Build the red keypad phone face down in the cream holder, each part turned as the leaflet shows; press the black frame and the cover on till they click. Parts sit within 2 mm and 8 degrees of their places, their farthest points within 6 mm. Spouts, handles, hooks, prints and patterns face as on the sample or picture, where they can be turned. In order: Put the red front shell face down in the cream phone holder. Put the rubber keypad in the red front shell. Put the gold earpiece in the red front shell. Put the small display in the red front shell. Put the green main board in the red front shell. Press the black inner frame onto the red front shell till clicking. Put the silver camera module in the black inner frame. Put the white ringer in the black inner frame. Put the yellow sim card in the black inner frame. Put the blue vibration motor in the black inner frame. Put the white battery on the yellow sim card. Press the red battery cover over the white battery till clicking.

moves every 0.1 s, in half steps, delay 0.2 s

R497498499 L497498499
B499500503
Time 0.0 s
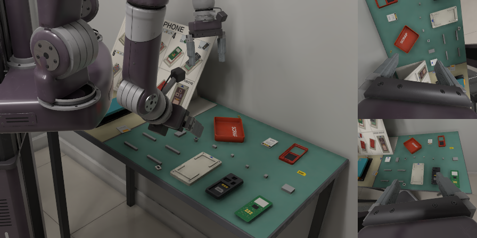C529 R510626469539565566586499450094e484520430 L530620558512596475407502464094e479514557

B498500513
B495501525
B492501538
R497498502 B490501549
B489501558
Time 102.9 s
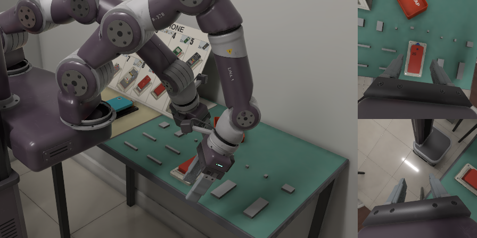C529 R516654441456590496491500600060e511540450 L523649495530590532573500432070e451561499

hold
hold
hold
hold
hold
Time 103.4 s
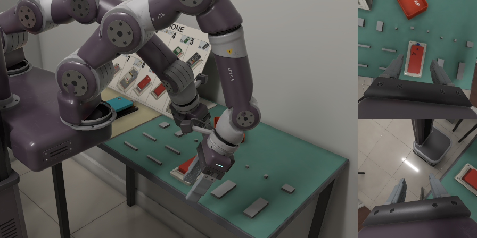C529 R516654441456590496491500600060e511540450 L523649495530590532573500432070e451561499

done
